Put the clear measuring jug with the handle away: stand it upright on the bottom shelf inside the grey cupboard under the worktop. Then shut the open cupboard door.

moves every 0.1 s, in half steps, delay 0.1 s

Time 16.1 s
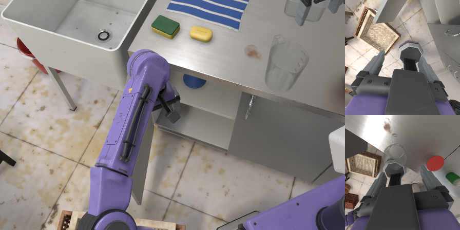C562 R591678417500600500592500539094e639649353 L482702354500600500592500539094e464662273

hold
R500496500501500501500 L510500507504502498500
R500488500504500501500 L529502519510506498494
R499476501507500504500 L556502537518512495500
R500466503510500504500 L582504553527518495496
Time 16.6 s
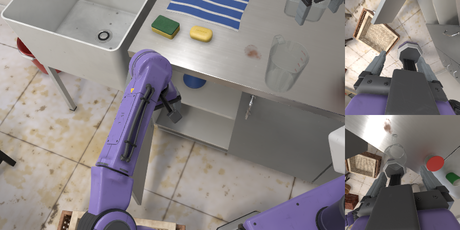C562 R591677417500600501592500539094e639649353 L485702356501600503593498537088e464662274

R500456503511500505500 L601504565532522495500e502506530
R499448504516500507500 L612504573538524495495e502508535
R499440504517500508500 L618504576541526495500e505506541
R499434504520500508500 L621504579542526496496e510504542
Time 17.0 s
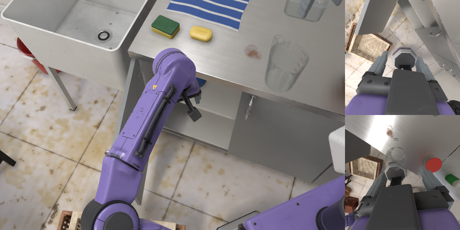C562 R591669418496599509592500539094e639647350 L503703367505597522597489523079e465662280

R499430504520500508500 L621502579544526497500e515500545
R499430504520500508500 L622502577542526499496e521500548
R497430506520500508500 L622502577544526500500e527498550
R497430506521500509500 L622502577544524500495e531496554
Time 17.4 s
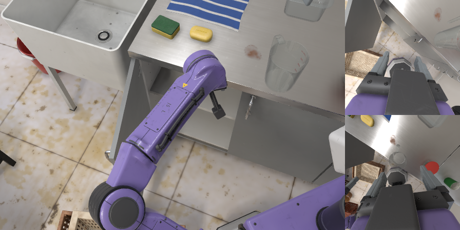C562 R591659418492598519592500539094e638646348 L520703378510591540599486509071e468662285

R497430506519500509500 L622502577545524502500e538494556
R499434504519500509500 L622502577545524504496e544492558
R497444503516500507500 L622502577545522504500e551492559
R497452503514500505500 L622502577545522504496e560492559
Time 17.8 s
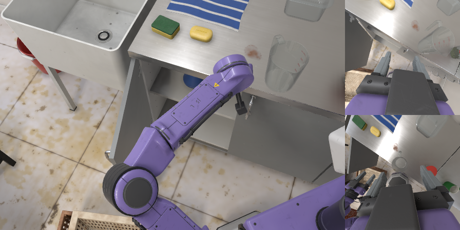C562 R590648419487595529592500539094e635645347 L539704391514580559599488493062e474661294

R499462501511500505500 L621500576545520507500e568492559
R500470503 L618500573545520507500e574494559
R501480501506500503500 L606500562540516507500e569496552
L589502551533514506500
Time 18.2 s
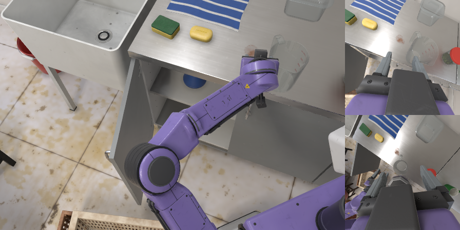C562 R590642420485593535592500539094e633645346 L558704403519564574598495480058e485660304

L560500535524510504500
L533500520514506502497
L514498508508502500497
hold
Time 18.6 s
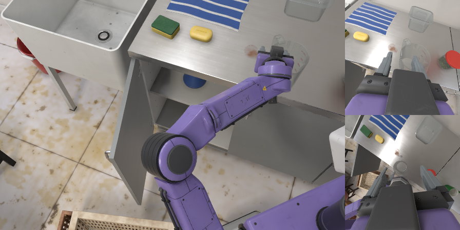C562 R590641420485592536592500539094e633644346 L567704408521555581597500475055e493660310

hold
L500500500
R500500500
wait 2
L502514513500500500497
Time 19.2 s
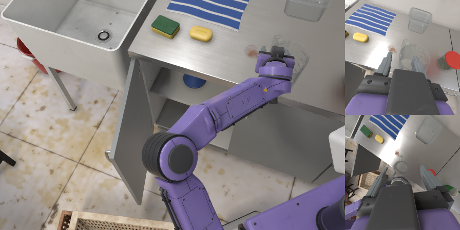C562 R590641420485592536592500539094e633644346 L568704408521554581597500475055e493660310

L505532527499498501494
L510550542
L511560552
L513558553501500501500e527538545
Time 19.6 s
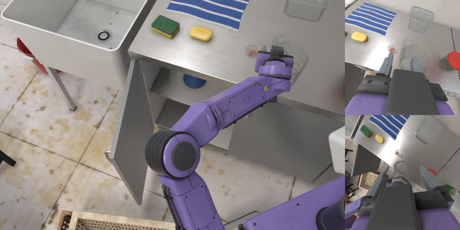C562 R590641420485592536592500539094e633644346 L569709413520555581597500476049e497662314

L511554549503500500497e524540542
L510544542
L508536535
L505522524
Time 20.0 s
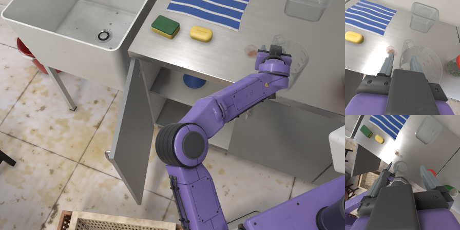C562 R590641420485592536592500539094e633644346 L570717420520554581597500476046e500667319

L503512511500500500500
hold
L500500500500500500460
L500500500500500500460
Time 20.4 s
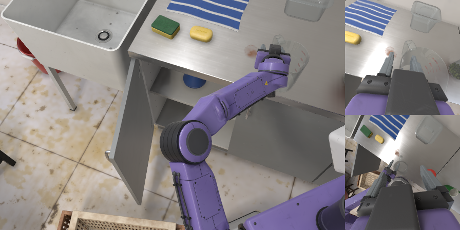C562 R590641420485592536592500539094e633644346 L571720423520554582597500476046e501669321

L500500500500500500460
hold
hold
hold
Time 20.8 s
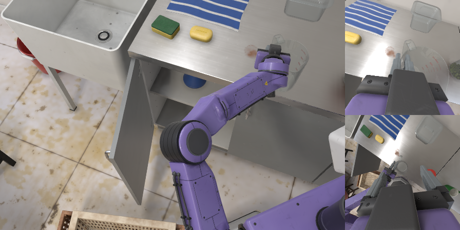C562 R590641420485592536592500539094e633644346 L571720423520554582597501476013e501669321

L501478499
L498456496
L478440479501506499500
L454442456501510499500e432478455
L426460433500516497500e396486438
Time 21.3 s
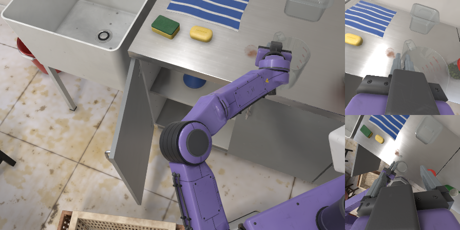C562 R590641420485592536592500539094e633644346 L571715422521554581597501475013e500667320

L409478416500520497500e379496424
L397494408499522499500e372508412
L396500407500522500500e374518403
L398502407500520500500e383530400
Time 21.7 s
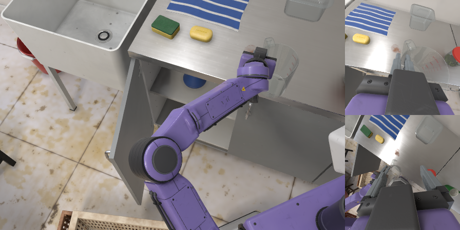C562 R590641420485592536592500539094e633645346 L555710409530554579593500464013e478666305

L406504411500520500500
L422504426499516499500
L440502444499514499500
L465502467
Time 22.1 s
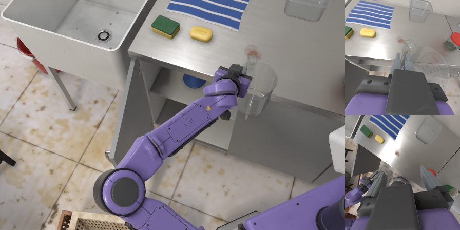C562 R590641420485592536592500539094e633644346 L540711395538554575589500455013e463672291

L483502483500504500500
hold
hold
L499498499
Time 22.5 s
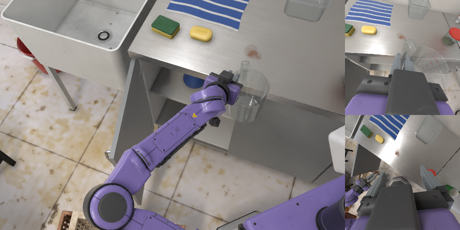C562 R590641420485592536592500539094e633644346 L537711392540554574588500452013e461673288

hold
L500500500
R500506500e500506500 L500504500e499510501
R500512500e500514500 L500512500e499516501
R500522500e500522500 L500520500e499526499
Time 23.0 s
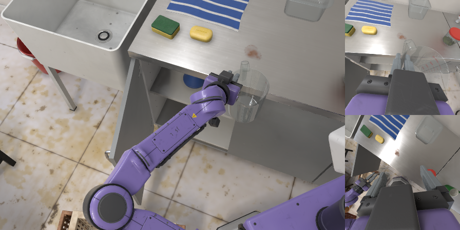C562 R590641420485592536592500539094e633644346 L537711392540554574588500452013e461673288

R500530500e500532500 L500530500e500532500
R500538500e500540500 L501538499e500540500
R501546499e501546499 L501546499e500546500
R501556499e506550497 L501554499e500552500
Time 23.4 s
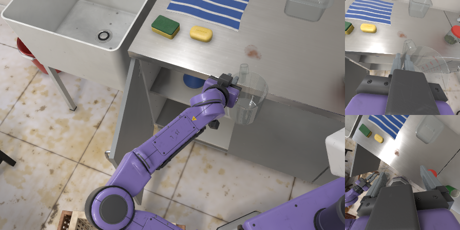C562 R590646420485592536592500539094e633649346 L537716392540554574588500452013e461678288

R501562499e511554497 L500562500e500556500
R500564500e513556498 L500564500e500558500
R500562500e510556498 L500562500e500558500
R500558500e504556498 L500556500e499556499
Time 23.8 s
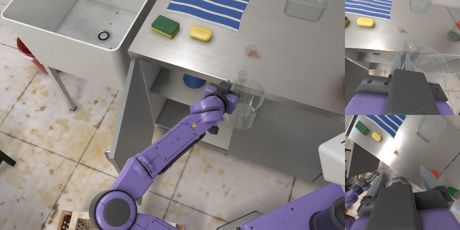C562 R590656420485592536592500539094e635659345 L537726392540554574588500452013e461689288

R499558499e504556498 L501556499e499556499
R499556499e503556500 L500556497e499556499
R499554499e500554500 L500554497e499554499
R500550500e497554500 L500550500e499554499
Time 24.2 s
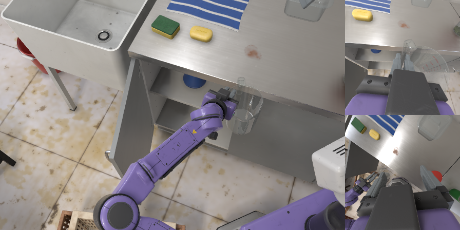C562 R590666420485592536592500539094e635668345 L537736392540554574588500452013e461698288

R501552499e500554500 L500552500e500554500
R501552499e499554499 L500552500e500554500
R501556499e503554500 L500556500e500554500
R500556500e501554499 L500554500e500554500
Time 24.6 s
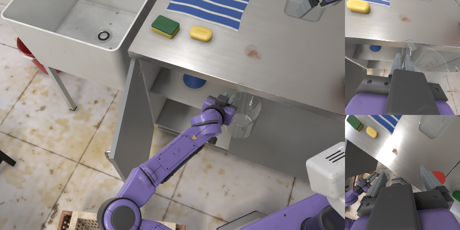C562 R590673420485592536592500539094e635675345 L537743392540554574588500452013e461704288

R500554500e500554500 L501552499e500554500
R500552500e500554500 L501552499e499554499
R500552500e500554500 L501552499e499554499
R500554500e500554500 L500552500e499554499
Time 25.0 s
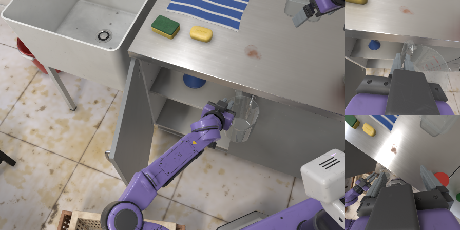C562 R590683420485592536592500539094e635685345 L537753392540554574588500452013e461715288

R500554500e500554500 L500552500e500554497
R500554500e500554500 L500552500e500554497
R501552499e500554500 L500552500e500554497
R501552499e499554499 L500552500e499554499
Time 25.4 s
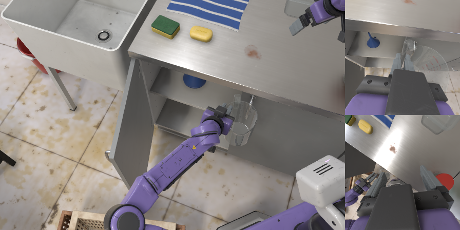C562 R590691420485592536592500539094e635692345 L537761392540554574588500452013e461721288

R501552499e499554499 L500552500e499554499
R499552499e499554499 L500552500e499554499
R499552499e500554500 L500552497e499554499
R499552499e500554500 L500552497e499554499
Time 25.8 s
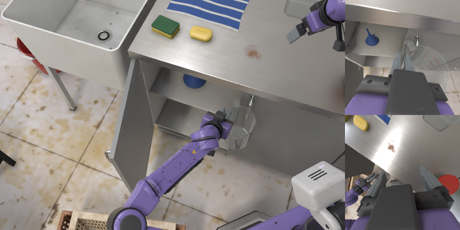C562 R590700420485592536592500539094e635703345 L537770392540554574588500452013e461732288

R500552500e499554501 L501550499e500554497
R500554500e500554500 L500554500e500554500
R500554500e500554500 L500552500e500554500
R500554500e501554499 L500554500e500554500
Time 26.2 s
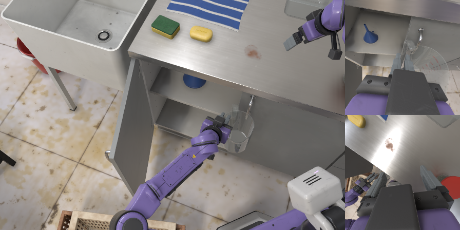C562 R590709420485592536592500539094e635711345 L537779392540554574588500452013e461741288

R501552499e499554499 L500550500e500554500
R501554499e501554499 L500554500e500554500
R500554500e501554499 L500554500e500554500
R500554500e501554501 L500554500e500554500
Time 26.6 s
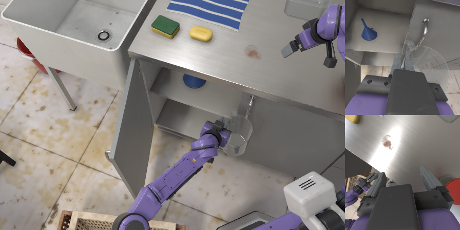C562 R590716420485592536592500539094e635718345 L537786392540554574588500452013e461747288

R500552500e497554500 L501552499e499554499
R500554500e500556500 L501552499e499554499
R500552500e499554499 L501552499e500554497
R500552500e500554500 L499552499e500554497
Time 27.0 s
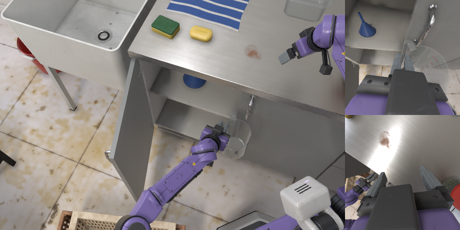C562 R590726420485592536592500539094e635728345 L537796392540554574588500452013e461758288

R500552500e500554500 L500552500e499554499
R500552500e500554500 L500552500e499554499
R501550499e497554500 L500548500e501552499
R501544499e487556502 L500542500e500552497
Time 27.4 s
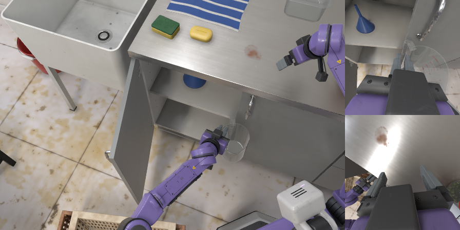C562 R590734420485592536592500539094e635737345 L537805392540554574588500452013e461766288

R499536499e484550502 L500534500e500546497
R500526500e487538502 L500526500e500534497
R500518500e494522500 L500516500e499522499
Le499510499
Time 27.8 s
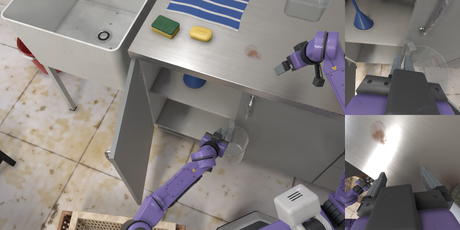C562 R590740420485592536592500539094e633743346 L537810392540554574588500452013e461772288

hold
hold
L495522509
L489546520
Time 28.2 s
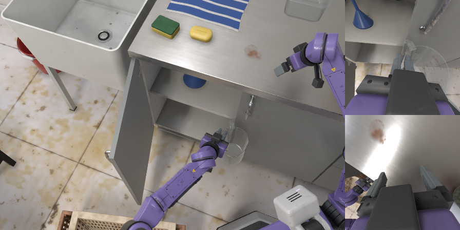C562 R590741420485592536592500539094e633744346 L537811393540554574588500452013e461773288

L481578534
L474602547
L472620553499498499500e497556550
L469628559
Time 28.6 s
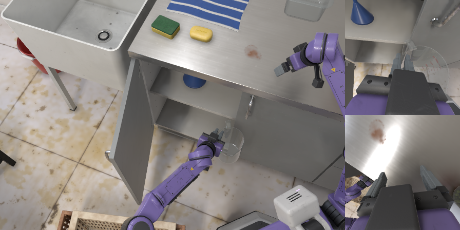C562 R590741420485592536592500539094e633744346 L534825399540554574588500453013e461778294

L468632560
L468632560500498500500
L469632562500496500500
L472632562
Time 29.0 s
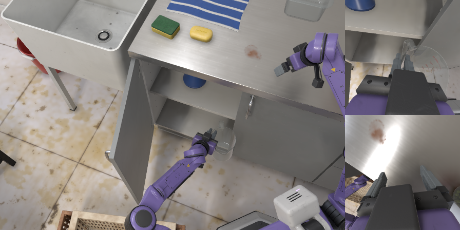C562 R590741420485592536592500539094e633744345 L529846410539554574589499454013e462790303

L472630564501492499500
L475626567501488499500
L478622573500484500500
L481618576500480500500
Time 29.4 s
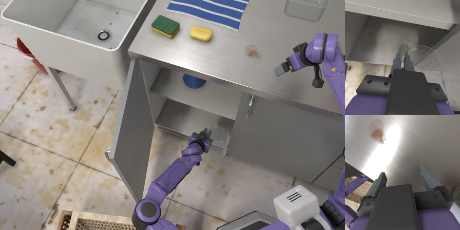C562 R590741420485592536592500539094e633744345 L525867421535554576591499458013e465806311

L485614580500476500500
L491608579500474500500
L504594583500470500500
L521578586500466500500
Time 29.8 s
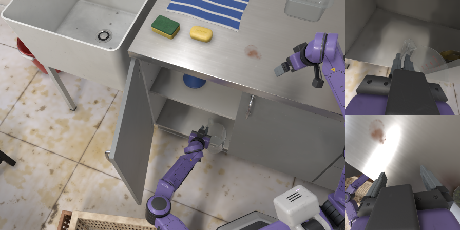C562 R590741420485592536592500539094e633744345 L523883432527554580595500469012e473819317

L540554582500462500500
L553534575500460500500
L558524563500464500500
L555522552501468499500
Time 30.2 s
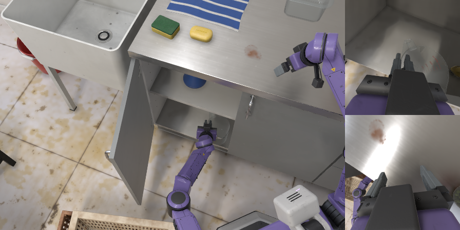C562 R590741420485592536592500539094e633744346 L530892447508554584600500490012e497834327

L541522536501478499500
L523522519
L510514507
L504508501
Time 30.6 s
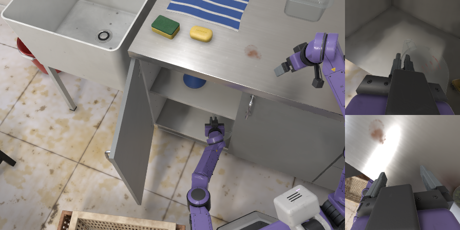C562 R590741420485592536592500539094e633744346 L535895451500554584600500500012e512836330

hold
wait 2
L500500500
L500500500500500500500
hold
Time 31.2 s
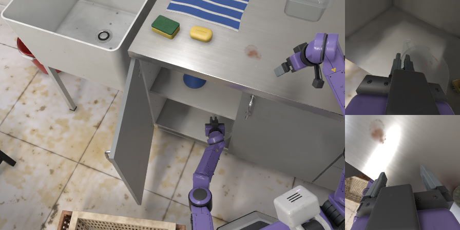C562 R590741420485592536592500539094e633744346 L535895451500554584600500500012e512836330

hold
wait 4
L500500500500500500534
hold
hold
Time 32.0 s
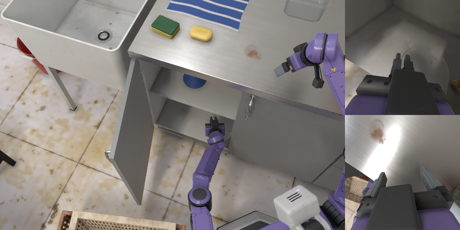C562 R590741420485592536592500539094e633744346 L535895451500554584600500500039e513836330

hold
hold
L501494490
L502488477
L502474458
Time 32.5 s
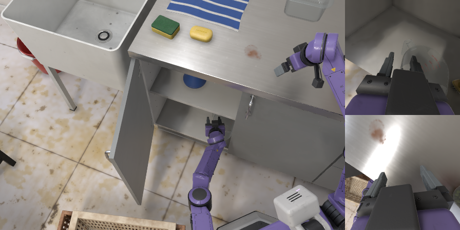C562 R590741420485592536592500539094e633744346 L535895451500554584600500500046e512836329

L501458441
L495444429500502500500
L485438420501506499500
L469438413500514500500
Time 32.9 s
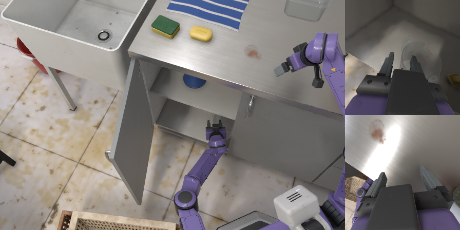C562 R590741420485592536592500539094e633744346 L535889441500554584600500499046e492834325

L451444409500522500500e372472431
L438446408500528500500e373460421
L431450407500530500500
L428450407499532499500
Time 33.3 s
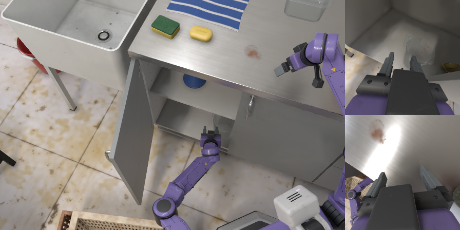C562 R590741420485592536592500539094e633744346 L527879427510554584599500488046e471829313

L430452409499532499500
L436458420499530499500
L447466434500524500500
L463476454500516500500
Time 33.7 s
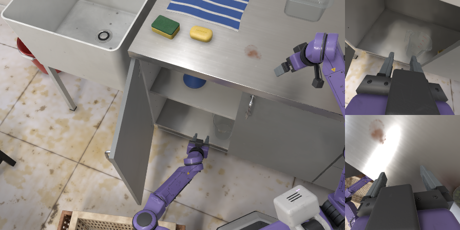C562 R590741420485592536592500539094e633744346 L516872413524554581596500472046e458818300

L481486474
L491494489
hold
hold
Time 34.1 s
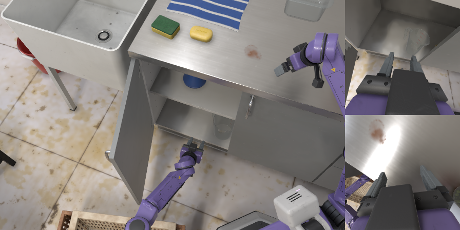C562 R590741420485592536592500539094e633744346 L513870409528554580594500467046e455815297

hold
L484498482499500499495
L465494464497498500491
L440490438494496500500
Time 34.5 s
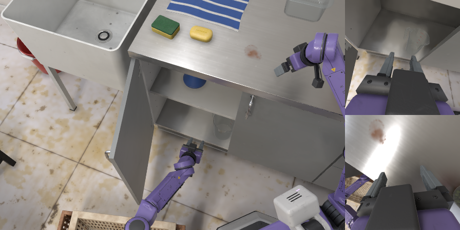C562 R590741420485592536592500539094e633744346 L511870407528554579594500467037e454814294

L420486419494496500495
L408484405492494500500
L402482397492494500495
L399482394492492500500
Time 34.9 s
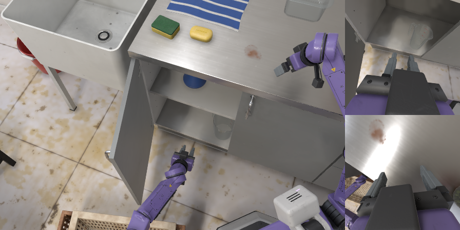C562 R590741420485592536592500539094e633744346 L499867395525557578595499470027e448808278

L398482392490492499495
L398482392490492499500
L398482392490492499495
L401484392490494499500
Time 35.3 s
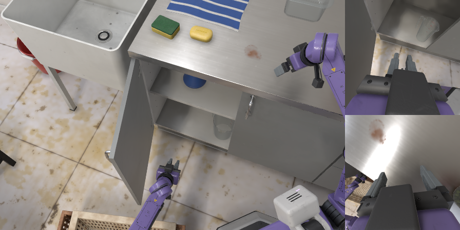C562 R590741420485592536592500539094e633744346 L482864378522561576597498474017e447806256

L401484392490494499495
L401484392490494499500
L399482394492494500496
L394482397492494500500e545530403
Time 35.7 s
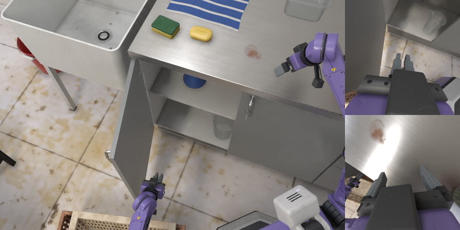C562 R590741420485592536592500539094e633744346 L465862360519565574598496479006e452812235

L388482403492494500500e543526422
L378482423490492499500
L368480447490492499494
L367482484
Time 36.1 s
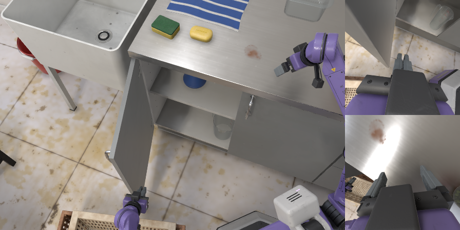C562 R590741420485592536592500539094e633744346 L450859347516567572598496482006e457815226

L376484520494494500500
L415488557
L460492580
L510496570499500501500
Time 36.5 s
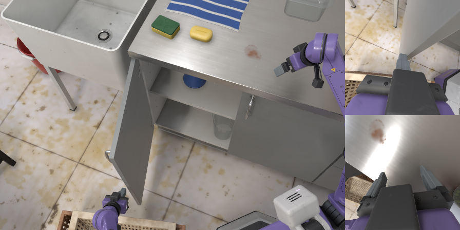C562 R590741420485592536592500539094e633744345 L430857350514570570599494485000e452811235

L548498545499504501500
L583498520503516500500
L608498506507528498500
L630498502508536497500
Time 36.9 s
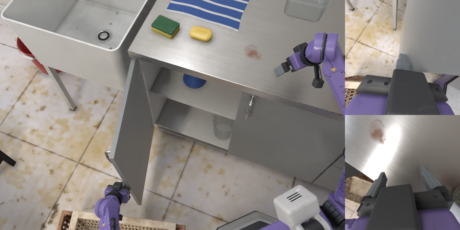C562 R590741420485592536592500539094e633744345 L437856357517570569598495481000e451810238

L640498503508542497500
L649496509510544495500
L652496514510544495500
L653496524510542493500
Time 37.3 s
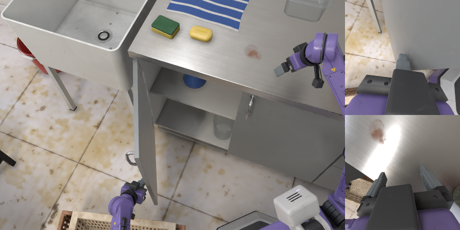C562 R590741420485592536592500539094e633744346 L459856358534566567591494459000e451810239

L651496533510540493500
L650498543508538491500
L644498551508536491500
L640498558507532493500e483474605
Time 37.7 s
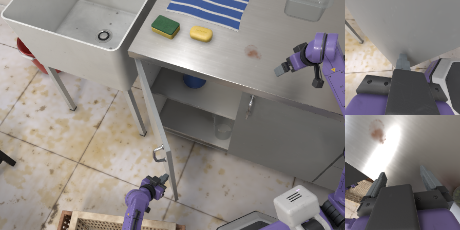C562 R590741420485592536592500539094e633744345 L484855363550561561580494440000e448806249

L635498567507530493500
L631496574508528491500
L624496581508526491500
L615496585508522491500
